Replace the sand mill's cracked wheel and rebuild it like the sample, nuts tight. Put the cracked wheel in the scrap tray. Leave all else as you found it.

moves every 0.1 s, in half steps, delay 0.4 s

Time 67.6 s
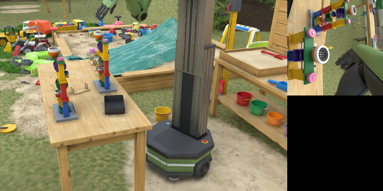C525 R444585720460582542449518416096t515488623i521606624m504606625r487607622e500589773

hold
hold
hold
hold
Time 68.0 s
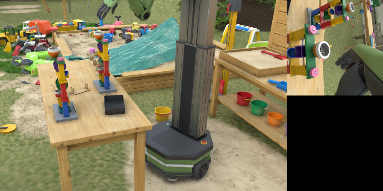C525 R443586728462583540447516417096t515488623i521606624m504606625r487607622e499589772

hold
hold
R489508492496502497500t500502501i500498501m500497500r500498500 B500500500
R499506473493506496500t500510501i500490501m500489500r500489500
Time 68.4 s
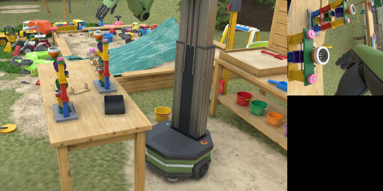C525 R445585722461582541447516417096t515488623i521606624m504606625r487607622e499589771

R501508464487510493500t500511501i500489501m500488500r500488500
R496512458482514490500t500513500i500488500m500488500r500489500
R487520452476518487500t500506501i500498500m500498500
R483526443474520487500t501527499i500486500m500492499r500494500
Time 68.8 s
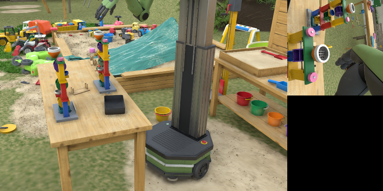C525 R443587722463584539446515417095t515492624i521601625m504602625r488603622e499589770

R486524436472520486500t500506500i500498500m500499500r500496500
R493522435472522486500t501526496i500485499m500491499
R494520438472522486500t499489500i500503500m500499501
R494522442475522485500
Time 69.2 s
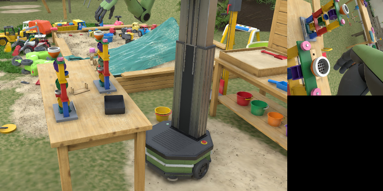C525 R441591712475592530437508422068t515508625i521590626m504592625r488591622e500590761

R491524443475522485500i500507500
R492526447477522485500m500501500
R494528460480522488500
R497530477486518491500
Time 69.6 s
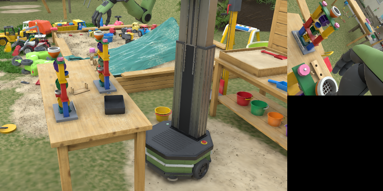C525 R440596698488598514426501433059t515512625i521586626m504587626r488589622e501590753

R500536492493510494500
R500536498496504497500
R500524500
R500510500
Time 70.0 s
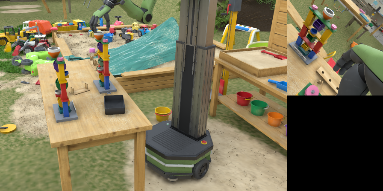C525 R439602689499600501417500444067t515506625i521588626m504588626r488589622e503590749

hold
hold
hold
R500510500e500510500
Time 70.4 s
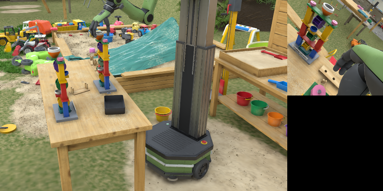C525 R439607689500600500416500446067t515506625i521588626m504588626r488589622e505591750

R500526500e500526500
R500536500e500538500
R500534500e500536500
R500520500e500522500
hold
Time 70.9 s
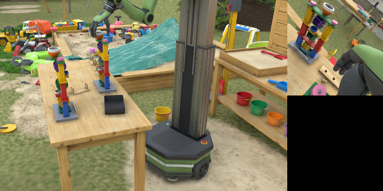C525 R439607689500600500416500446067t515506625i521588626m504588626r488589622e505592750

hold
hold
hold
R515502475500488500500
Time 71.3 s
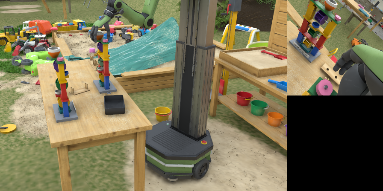C525 R439614689500600500416500446067t515506625i521588626m504588626r488589622e505598750

R526502452500478500500
R515502444500478500500
R497502454500488500500
R483502482500500500500
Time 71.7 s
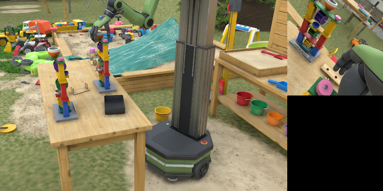C525 R439614689500600500416500446067t515506625i521588626m504588626r488589622e505598750

R479502512500508500500
R482500527500510502500
R486500528500510502500
R484502527500510500500t490502500
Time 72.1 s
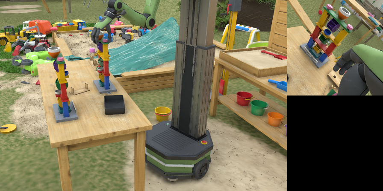C525 R442614679500600500423500436067t515505625i521588626m504588626r488589622e506597742

R481502525500510500500t489505499
R482502529500510500500t487508499
R492500527500508500500t489511500
R520500504500496500500t495509500
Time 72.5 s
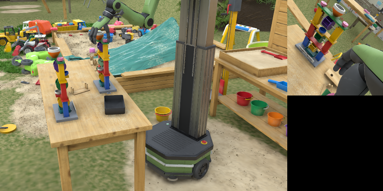C525 R439614683500600500419500442072t523501625i521588626m504588626r488589622e504597746

R544500476500482500500
R534500452500478500500t501501500
R510500443500480500500t504498501
R488500467500492500500t506497501
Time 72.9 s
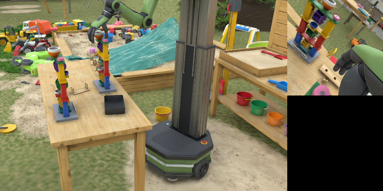C525 R436614689500600500415500447065t510508624i521588626m504588626r488589622e504598749

R478500500500506500500t508502501
R478500520500512502500t505505501
R483500525498512502500t502508501
R483500525500510502500t498509500
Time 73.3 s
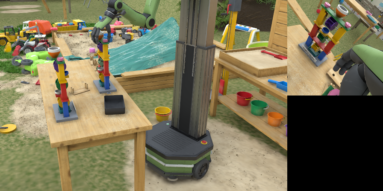C525 R442614680500600500423500436070t510502624i521588626m504588626r488589622e506597742

R479500524500510500500t494510500
R482500529500512500500t492511500
R490500531500510500500t490513500
R509500518500502500500t493513500
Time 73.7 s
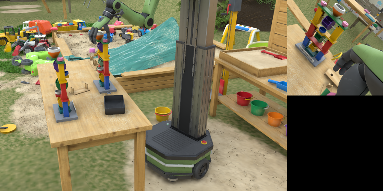C525 R439614683500600500419500442072t522500624i521588626m504588626r488589622e504597746

R524500503500494500500
R523500497t498502500
R511500498t500499500
Rt502495501
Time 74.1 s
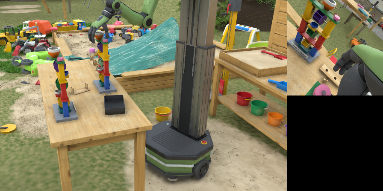C525 R436614689500600500415500447064t514509624i521588626m504588626r488589622e503598750

R498500500t503493501
Rt503494500
hold
R502498498
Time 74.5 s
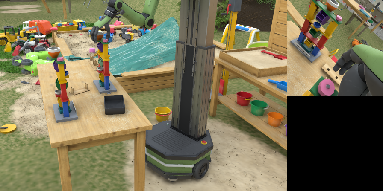C525 R440614689500600500417500445060t512513624i521588626m504588626r488589622e505598750

hold
hold
hold
R511500476500490500500
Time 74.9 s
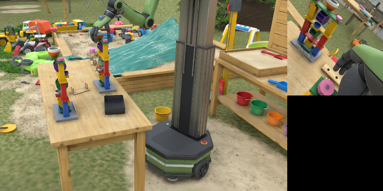C525 R440614689500600500417500445067t515506625i521588626m504588626r488589622e505598750

R522502453500480500500
R513502447500482500500
R494500458500490500500
R481500484500500500500
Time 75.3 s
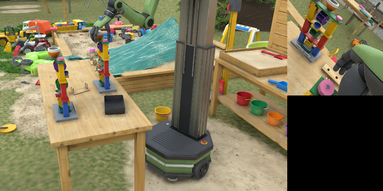C525 R441614687500600500418500443067t515506624i521588626m504588626r488589622e506598748

R480500510500508500500
R483500525500510500500
R486500528500510502500t495501500
R482500529500510502500t491502500
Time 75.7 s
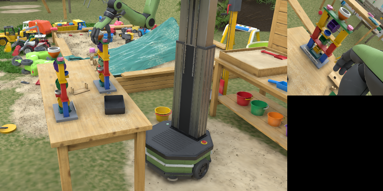C525 R441614679500600500423500436067t516505624i521588626m504588626r488589622e506597742

R476500526500510500500t488505500
R471502514500508500500t487509500
R467502499500506500500t490511500
R475500485500502500500t496511501
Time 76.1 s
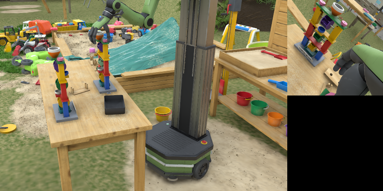C525 R438614684500600500418500443074t523499624i521588626m504588626r488589622e504597746

R484500476500498500500t500507501
R495500473500494500500t502504501
R503500474500490500500t505502500
R515502477500490500500t506500500
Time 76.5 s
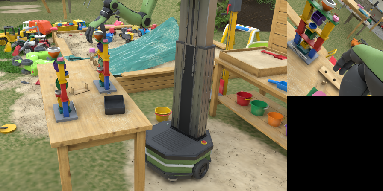C525 R432614685500600500415500447066t509507624i521588626m504588626r488589622e500596746

R522500480498490502500t507498500
R529500490500492502500t508495500
R533500501500494500500t508492500
R530502514t506490500
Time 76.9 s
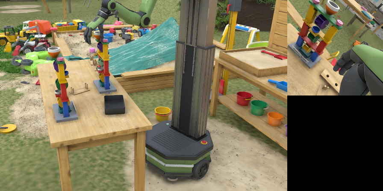C525 R432614680500600500419500442060t509512624i521588626m504588626r488589622e500595741

R521502527500502500500t503488500
R509504535500506500500t499487500
R497502534500510500500t495488500
R486502530500510500500t491492499
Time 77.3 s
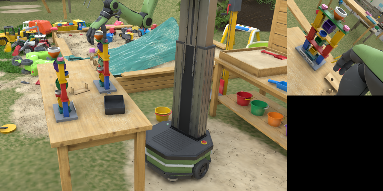C525 R438614678500600500422500438059t520514624i521588626m504588626r488589622e503596741

R477500524502510500500t489497499
R473500513502508500500t489503500
R471500500500506500500t491506500
R474500487t495507500
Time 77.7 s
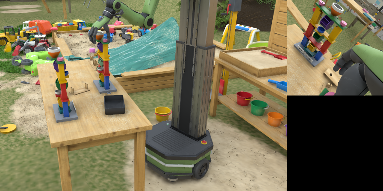C525 R438614684500600500418500443075t522498624i521588626m504588626r488589622e504597746

R480500478500498500500t499508500
R491498472500494500500t502508501
R502498470500492502500t505507501
R514498472498490502500t508505501
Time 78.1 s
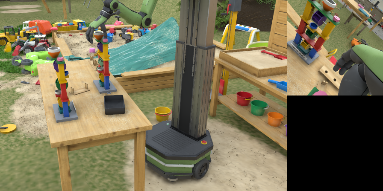C525 R433614685500600500416500446073t509499623i521588626m504588626r488589622e500596746

R525500479500490500500t510502501
R531500490500492500500t511498501
R532502502500494500500t510494501
R527502518500498500500t506491500
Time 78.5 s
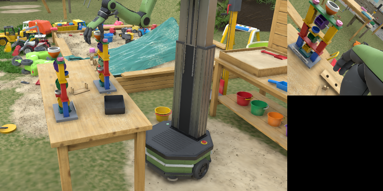C525 R432614679500600500419500441062t507510624i521588626m504588626r488589622e500595741

R519502526500502500500t502490500
R508502532500508500500t498489500
R497502534500510500500t495490500
R485502532500512500500t492493499
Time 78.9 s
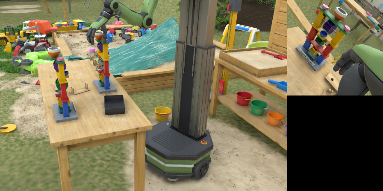C525 R438614678500600500422500437060t521513625i521588626m504588626r488589622e504596741

R477500524502510500500t490498499
R471500512502508500500t488503500
R469500500500506500500t490506500
R474500487t493508500
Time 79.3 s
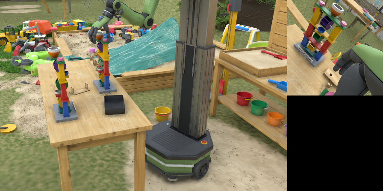C525 R438614684500600500418500443074t524499624i521588626m504588626r488589622e504597746

R480498478500498500500t498509500
R491498472500494502500t502508500
R502498470500490502500t505507501
R516500473500490500500t507505501
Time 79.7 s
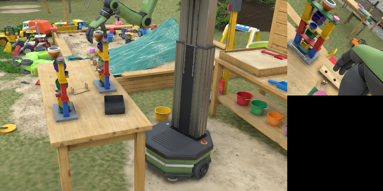C525 R433614686500600500415500447074t511499623i521588626m504588626r488589622e501596747

R525500479500490500500t509502501
R529500490500492500500t510498501
R532502502t510494501
R527502518t507491501
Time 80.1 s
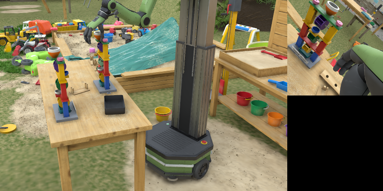C525 R432614679500600500419500441062t507511623i521588626m504588626r488589622e500595741

R521502527500502500500t503489500
R508502532500506500500t498489500
R497502534500510500500t494490499
R486502530500512500500t492493499
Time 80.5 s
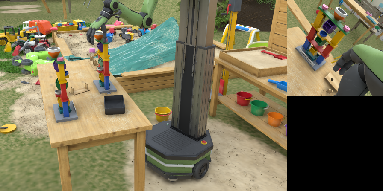C525 R438614678500600500422500438059t521513625i521588626m504588626r488589622e503596741

R477502524500510500500t490498500
R471502512502508500500t489503500
R469500500500506500500t490506500
R474498487500502500500t493509500
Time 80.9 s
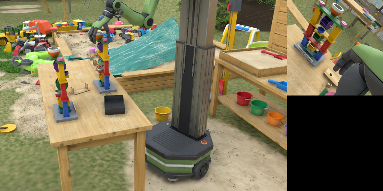C525 R438614684500600500418500443074t523499624i521588626m504588626r488589622e504597746

R480498478500498502500t498509500
R491498472500494502500t502508501
R502498470500492500500t505507501
R516500473500490500500t508505501
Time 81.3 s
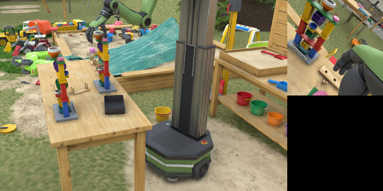C525 R433614685500600500415500447073t509500623i521588626m504588626r488589622e500596746

R523500478500490500500t510502501
R530502492500492500500t511498501
R532502504500494500500t509494501
R527502518500498500500t506491500
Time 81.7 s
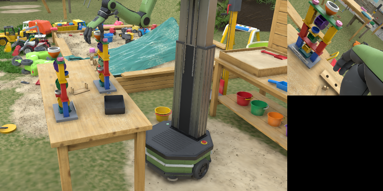C525 R432614679500600500419500441062t507511624i521588626m504588626r488589622e500595741

R519502526500502500500t502489500
R508502532500506500500t498488500
R499502533500508500500t494490500
R497502524500506500500t491492499
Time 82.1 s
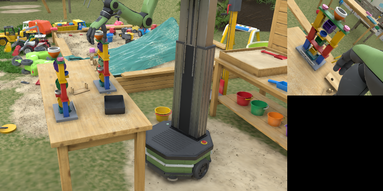C525 R438614678500600500422500438059t521514625i521588626m504588626r488589622e503596741

Rt489497499
Rt489502499
Rt492504500
Rt496505500
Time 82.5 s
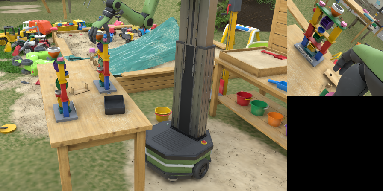C525 R439614684500600500419500442073t523500624i521588626m504588626r488589622e504597745

R496498501500502500500t499506500
R486500509500508500500t501506501
R475500513500510500500t502507501
R470500506500508500500t504507501
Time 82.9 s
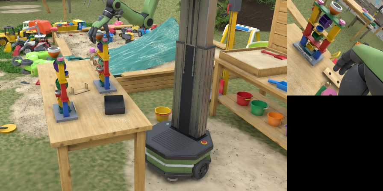C525 R438614684500600500419500442073t511500623i521588626m504588626r488589622e504597746

R473500494t505507501
R477498483t506505500
R487498475500498500500t506503500
R498498471500494500500t506501500
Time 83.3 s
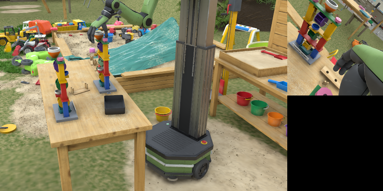C525 R435614686500600500416500446069t510504624i521588626m504588626r488589622e501597747

R510502473500490500500t506498500
R519502477500490500500t505496500
R527500487500490500500t504494500
R531500496500492500500t502492500
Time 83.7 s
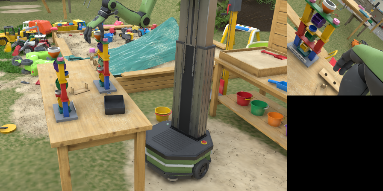C525 R431614681500600500417500444061t513512624i521588626m504588626r488589622e499595743

R529502508t499491500
R523502519t497491500
R513502525500502500500t495493500
R502500529500506500500t493496500
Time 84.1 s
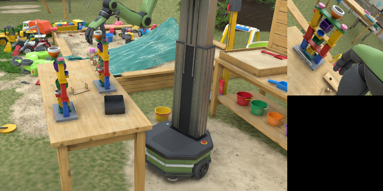C525 R436614678500600500421500439062t520511624i521588626m504588626r488589622e502595740

R492500529500510500500t492500500
R481500525500512500500t493504500
R474500515500510500500t495507500
R471500504500508500500t498507500
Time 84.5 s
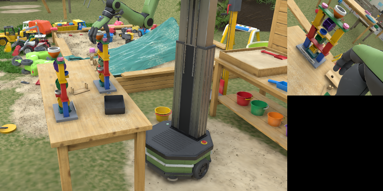C525 R439614682500600500420500440074t520499624i521588626m504588626r488589622e504597744

R475500495t501507501
R479498483500500500500t504506501
R486500477500496500500t505505501
R498500471500492500500t506502500
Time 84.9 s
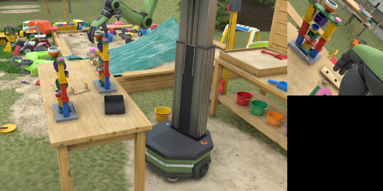C525 R435614686500600500416500446071t510502624i521588626m504588626r488589622e501597747

R510500473500490500500t506500500
R521500478500490500500t506497500
R527500487500490500500
R531502496500492500500t503493500
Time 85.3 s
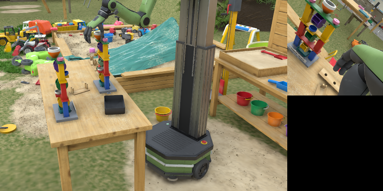C525 R431614681500600500417500444063t512510624i521588626m504588626r488589622e499595743

R529502508t500492500
R525502519t498492500
R515502526500502500500t495493499
R502500531500506500500t492495499
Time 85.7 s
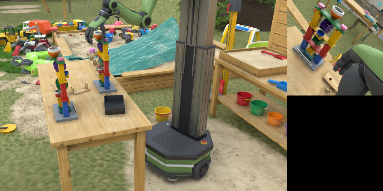C525 R436613678500600500421500439062t519511625i521588626m504588626r488589622e502595740

R492500529500510500500t492499500
R481500525500510500500t492503500
R474500515500510500500t494506500
R470500506500508500500t497507500
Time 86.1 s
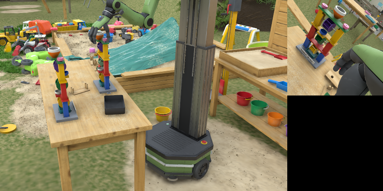C525 R439614681500600500420500439072t521501624i521588626m504588626r488589622e504597743

R475500495t500506500
R479500483t503506501
R488500477500496500500t504504501
R498500471500492500500t506503501
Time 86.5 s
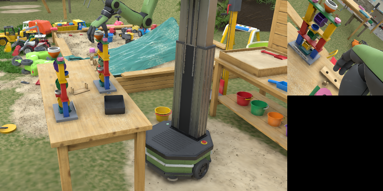C525 R434614686500600500416500446071t510502624i521588626m504588626r488589622e501597747

R510500471500490500500t506501501
R521500478500490500500t507498500
R527500487500490500500t506496500
R531502498500492500500t504494500
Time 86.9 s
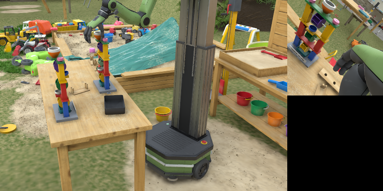C525 R431613681500600500417500444064t510509624i521588626m504588626r488589622e499595743

R529502508t501493500
R523502519t498492500
R515502526500502500500t495493499
R504500531500506500500t492495499
